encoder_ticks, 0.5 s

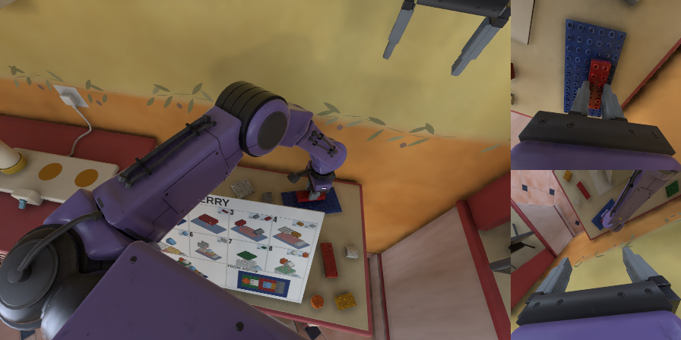R joints 139 -11 27 38 35 -126 70, 567 -40 528, 0 0 -100, 0 100 0, 94. L joints 105 -16 14 66 -4 -46 -12, 547 43 43, 0 0 -100, 82 57 0, 25. Torso joints 834. Base. Camera 114 33 738, 51 26 -82, 46 -89 0
3633,1918,2350,2477,2448,616,2845,94,3243,1862,2211,2804,2006,1528,1910,25,834,0,0,2048

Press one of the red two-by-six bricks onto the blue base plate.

3613,1912,2350,2446,2457,594,2856,94,3193,1894,2245,2755,1956,1498,1930,14,833,0,0,2048
